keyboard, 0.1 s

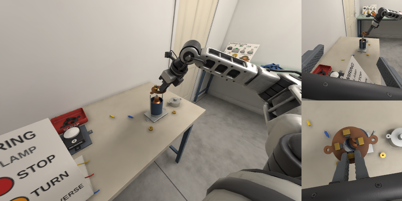R 63 248 444, -33 87 37, 75 0 66, 13. L -417 33 15, 54 18 82, 77 29 -57, 110. Base. Head -29 36. Camera 477, 0 59 81, 100 0 0

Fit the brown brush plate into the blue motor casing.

R> d1 w1 x13
